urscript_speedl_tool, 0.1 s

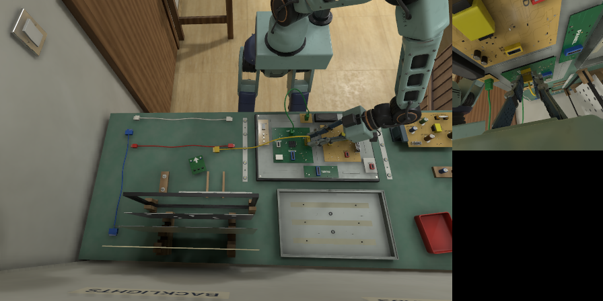R 275 811 353, -68 73 2, -6 -3 -100, 23. Base. Camera 880, -5 93 36, 100 5 0

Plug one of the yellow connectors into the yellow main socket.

speedl(in_tool([0.010, -0.018, -0.003, 0.07, 0.00, -0.01]), a=5)
rq_move(229)
set_base([0.000, 0.000, 0.00])
